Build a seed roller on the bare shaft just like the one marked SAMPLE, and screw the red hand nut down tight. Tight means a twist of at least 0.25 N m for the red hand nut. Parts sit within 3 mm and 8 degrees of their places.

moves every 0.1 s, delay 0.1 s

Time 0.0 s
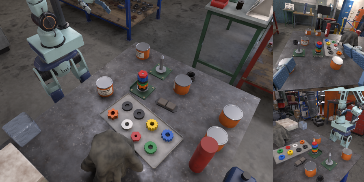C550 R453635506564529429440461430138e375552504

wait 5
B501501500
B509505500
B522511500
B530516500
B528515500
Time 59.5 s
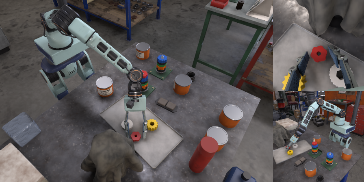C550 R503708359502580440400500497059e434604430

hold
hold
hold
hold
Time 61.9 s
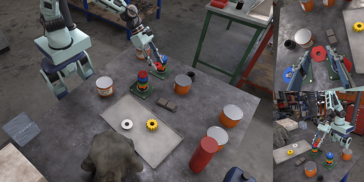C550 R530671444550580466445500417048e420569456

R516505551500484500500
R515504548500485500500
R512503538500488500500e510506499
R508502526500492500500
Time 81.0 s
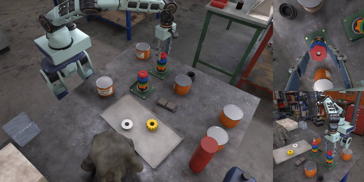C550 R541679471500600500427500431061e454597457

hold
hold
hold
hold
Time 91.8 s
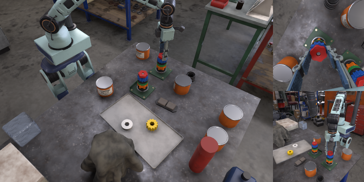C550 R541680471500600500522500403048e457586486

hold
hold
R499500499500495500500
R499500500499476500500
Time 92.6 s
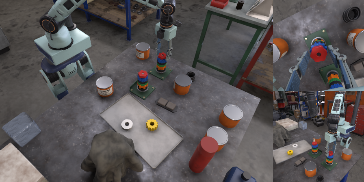C550 R541680471500600500576500435060e457586483

R500500500499447500500e498501485
R500500500499448500500
R500500500500448500500
R500501500500448500500
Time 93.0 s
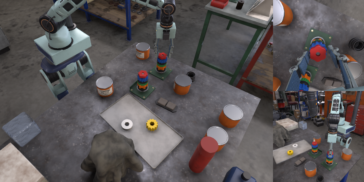C550 R541680471500600499600500507060e456587477

R500500499500447500500
R499500500500448500500
R499500500500449500500
R500500500499449500500
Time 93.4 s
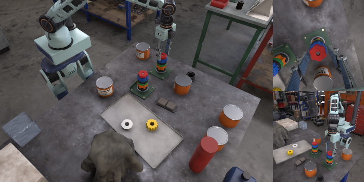C550 R541680471500600500565500576060e455588473

R500500500499447500500
R500500500500448500500
R500501500500448500500e500507487
R500501500499449500500
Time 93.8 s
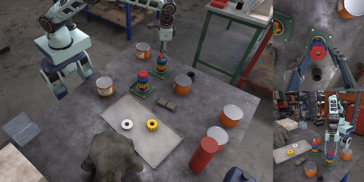C550 R541680471500600500502500600060e455589469

R500500500499447500500
R500499500500448500500
R500500499500448500500
R500500499499449500500
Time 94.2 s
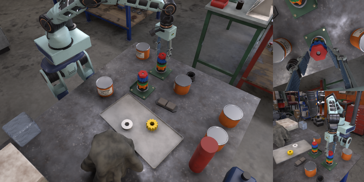C550 R541680471500600500424500565060e455592464

R500500500499448500500e500509489
R500501501500447500500
R500501499500452500500
R500500500500473500500
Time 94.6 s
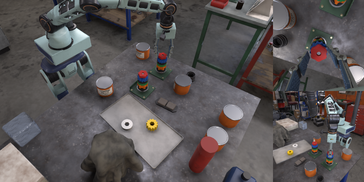C550 R541680471500600500400500493060e454595459

hold
R500500500500499500500
R500500500500500500480
hold
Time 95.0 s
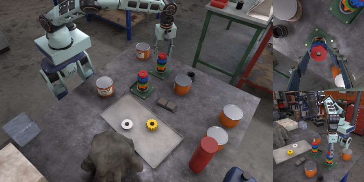C550 R541680471500600500403500477060e454596458

hold
hold
hold
hold
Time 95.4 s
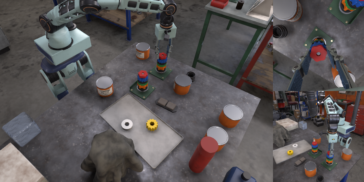C550 R540680471500600500403500477049e454596458

R501500500500505500500
R501500500500525500500
R501500501500544500500
R501500501500552500500
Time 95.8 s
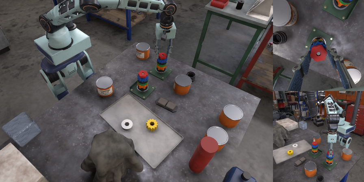C550 R540680471500600500400500502048e455596459

R501500501500554500500
R501500501500554500500e501494508
R501500501500554500500
R501500501501555500500
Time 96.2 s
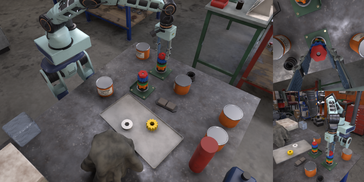C550 R540680471500600500431500572048e455592463

R502500501501555500500
R502500501501554500500
R502500501501555500500
R502500500501555499500
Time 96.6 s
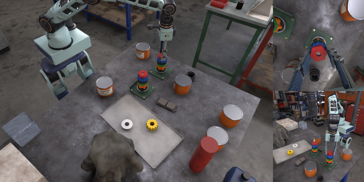C550 R540680471500600499505501600048e455590468

R502500500501554499500
R502500500501554499500e500497508
R502500500501555499500
R502500500501555499500
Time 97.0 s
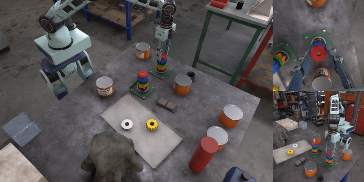C550 R540680471499600499575501566048e456588473

R502500500501555499500
R501500500500555499500
R501500500500554499500
R501500500500553499500
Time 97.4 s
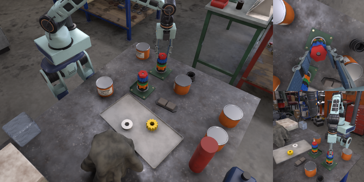C550 R540680471499600500600501500048e457588478

R501500501500550499500
R501500501500541499500
R501500501499529499500
R501500501499524499500e499498503
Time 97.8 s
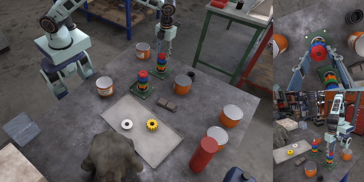C550 R540680471499600500575501434048e457587482

R501500501499523499500
R501500501500523499500
R501500501500521499500
R501500501499514499500
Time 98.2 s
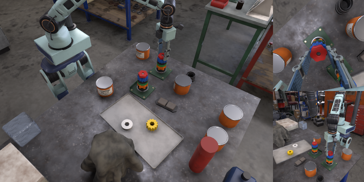C550 R540680471500600500545501411048e457587483

hold
hold
R501500501500501500521
hold
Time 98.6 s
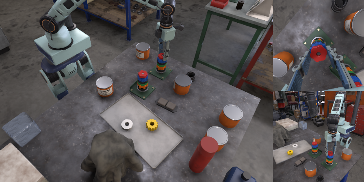C550 R541680471500600500539500408048e457586484

hold
hold
R499500499500500500532
R499492499
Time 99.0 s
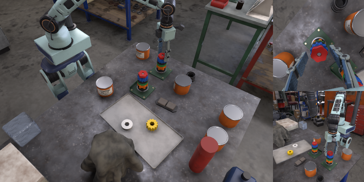C550 R541680471500600500538500407071e457586485

R499480500
R495470501
R486465503
R475467504
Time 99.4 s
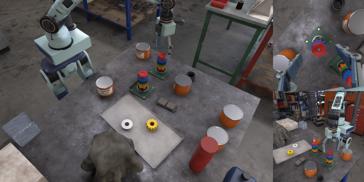C550 R539671471500600500538500407101e455584485

R467474506
R468482506
R474487505
R484493503
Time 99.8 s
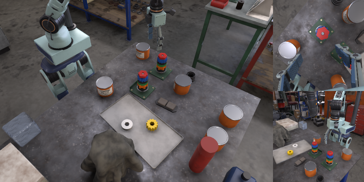C550 R526660473501600500538499407101e443571487

R494497501
hold
hold
hold
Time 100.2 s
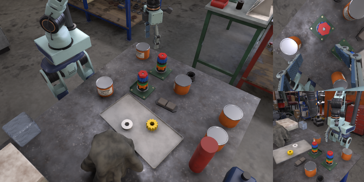C550 R523659474500600500538500407100e439569488

hold
hold
hold
hold
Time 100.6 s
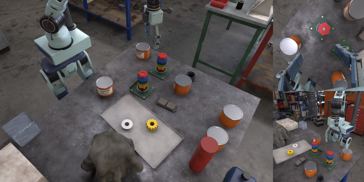C550 R523659474500600500538500408101e439569488

hold
hold
hold
hold
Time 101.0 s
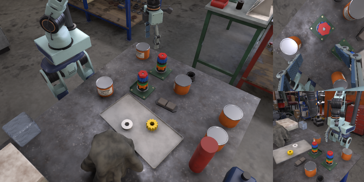C550 R523659474500600500538500408101e439569488

done
